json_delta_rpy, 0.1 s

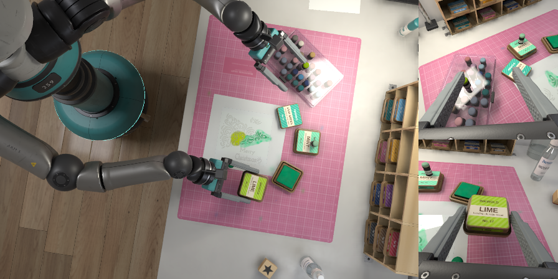R 587 258 65, 70 52 -49, 61 -79 3, 74. L 406 521 118, 77 28 -57, 34 -94 0, 80. Camera 449 213 1116, -3 3 -100, 59 81 1

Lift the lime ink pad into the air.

{"right": {"position": {"x": -11.0, "y": 0.9, "z": 6.4}, "rotation": {"roll": -1.1, "pitch": -1.2, "yaw": 3.1}, "grip": 0.81}, "left": {"position": {"x": 4.5, "y": -16.1, "z": 4.8}, "rotation": {"roll": 0.2, "pitch": -0.1, "yaw": -3.7}}}
